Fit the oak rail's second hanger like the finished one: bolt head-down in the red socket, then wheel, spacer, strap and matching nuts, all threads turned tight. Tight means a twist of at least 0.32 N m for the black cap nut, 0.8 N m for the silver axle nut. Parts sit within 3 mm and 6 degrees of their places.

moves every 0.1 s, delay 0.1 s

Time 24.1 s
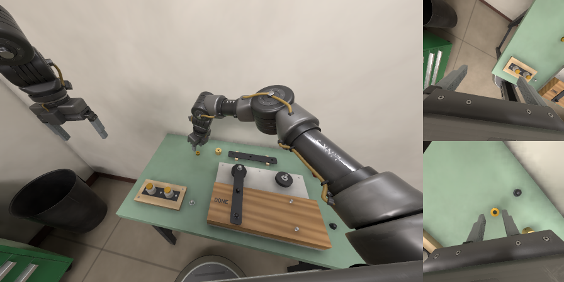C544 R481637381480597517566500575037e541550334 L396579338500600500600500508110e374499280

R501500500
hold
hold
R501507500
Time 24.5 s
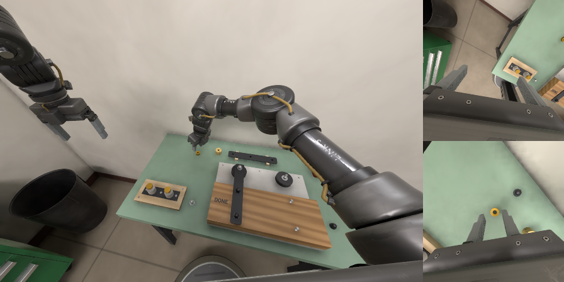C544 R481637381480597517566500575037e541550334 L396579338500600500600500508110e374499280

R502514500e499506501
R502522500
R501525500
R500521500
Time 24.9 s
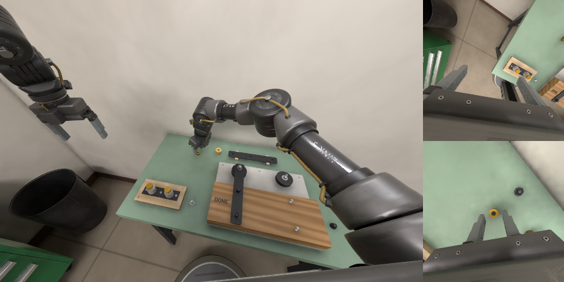C544 R481642381481597517566500575037e541552334 L396579338500600500600500508110e374499280

R500512500
R500504500
R500501500
hold
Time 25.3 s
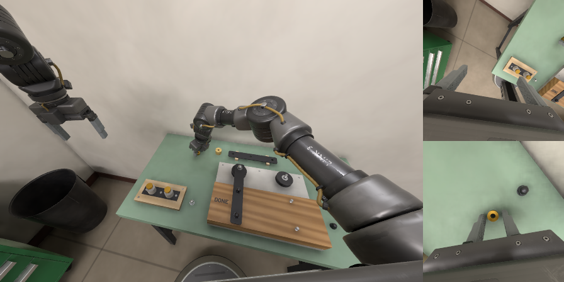C544 R481648381480597517566500575037e540557333 L396579338500600500600500508110e374499280

R500500500500500500477
hold
hold
hold
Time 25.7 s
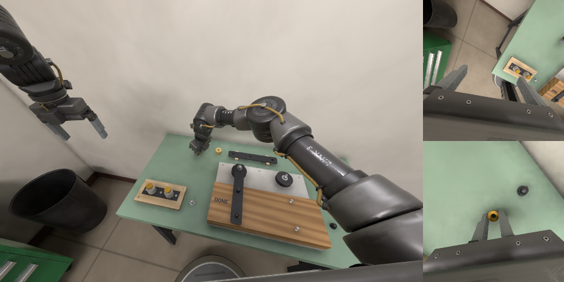C544 R481648381480597517566500575023e540557333 L396579338500600500600500508110e374499280

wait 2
R502491499
R506480497
R521465491
R537455483e553460508
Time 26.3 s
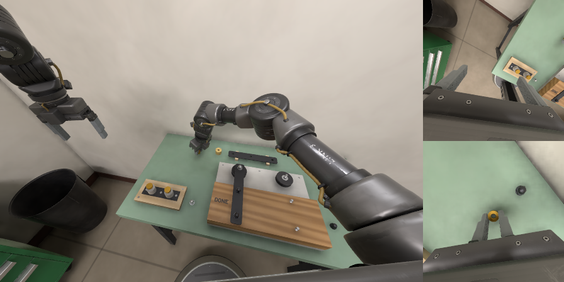C544 R482644381481597517566500575022e542554334 L397579338500600500600500508110e374499280

R552453477e566459505
R560459472e571464499
R563475470e571477494
R563490470e566489490
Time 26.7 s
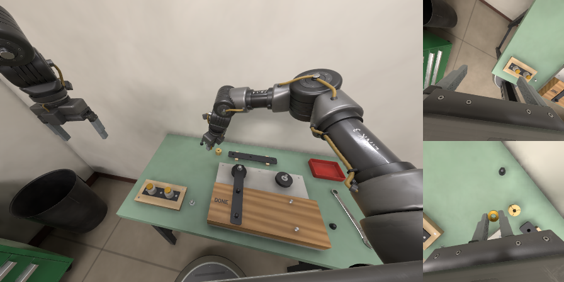C544 R498629374480596518566500575022e568539336 L396579338500600500600500508110e374499281

R563498471e566495486
R563501471e563498482
R563501471e562499477
R563501470e562500472
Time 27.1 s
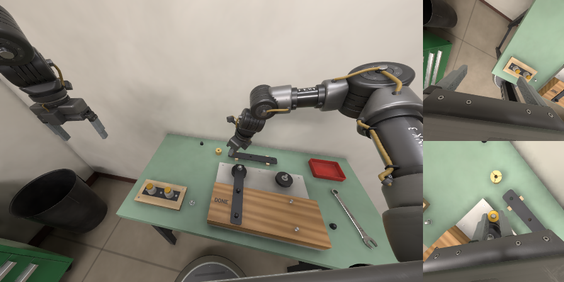C544 R527624360480596518566500575022e596535330 L396579338500600500600500508110e374499280

R563500471e560501467
R562500471e559502462
R561501471
R561500472
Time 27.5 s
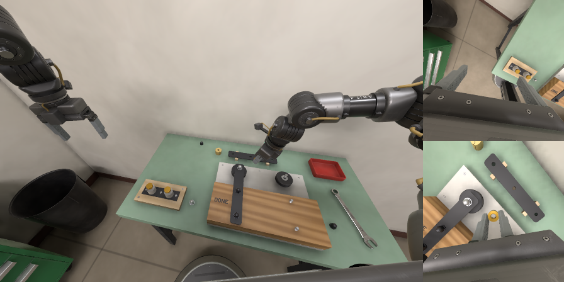C544 R553624349480596517566500575022e621536317 L396579338500600500600500508110e374499281

R558501473
R550501476
R533500485
R516500493
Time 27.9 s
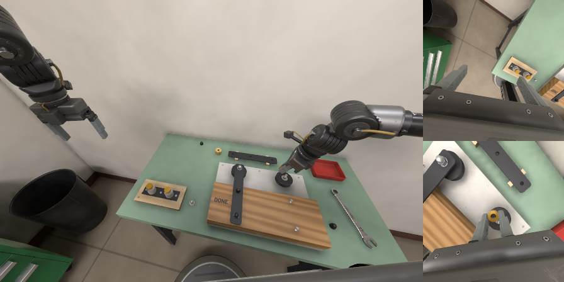C544 R577624338480596517566500575022e642540297 L396579338500600500600500508110e374499281

hold
R500502500
R500505500
R501508500
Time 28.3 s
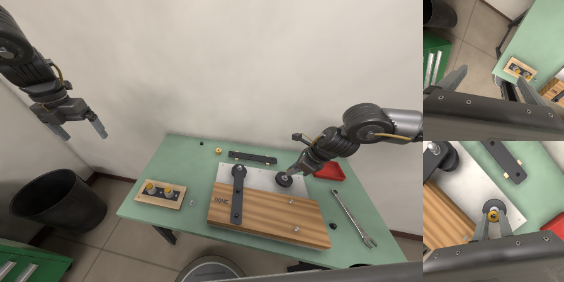C544 R582625336480597517566500575022e645541293 L397579338500600500600500508110e374499280

hold
hold
R499500500
hold
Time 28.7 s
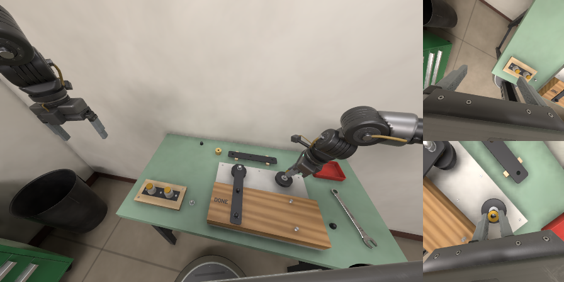C544 R582627336480597517566500575022e644542293 L396579338500600500600500508110e374499281

hold
R500503500
R499506501e498499503
R499511501
